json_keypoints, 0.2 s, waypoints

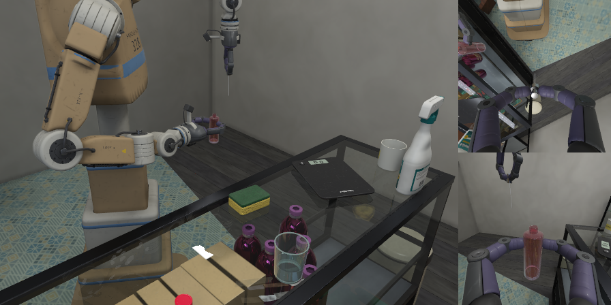R 329 -116 125, 73 68 -3, 68 -73 -1, 23, tips 0 -22 130, 0 17 130. L 394 58 230, 0 0 -100, 3 100 0, 10, tips 0 14 130, 0 -13 131. Camera 170 -1243 585, 16 88 -45, 99 -17 2
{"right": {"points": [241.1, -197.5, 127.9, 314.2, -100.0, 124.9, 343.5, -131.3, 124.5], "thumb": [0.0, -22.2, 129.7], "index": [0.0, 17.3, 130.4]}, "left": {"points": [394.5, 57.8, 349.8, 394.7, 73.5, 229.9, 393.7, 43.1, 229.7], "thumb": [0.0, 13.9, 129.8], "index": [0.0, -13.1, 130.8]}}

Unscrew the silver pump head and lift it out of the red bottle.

{"right": {"points": [223.2, -251.8, 133.4, 299.5, -158.2, 130.4, 319.2, -178.5, 130.0], "thumb": [0.0, -3.0, 118.4], "index": [0.0, -12.1, 109.5]}, "left": {"points": [394.9, 42.9, 335.6, 396.9, 52.5, 215.6, 393.1, 32.8, 215.6], "thumb": [0.0, 5.9, 124.8], "index": [0.0, 1.0, 121.8]}}
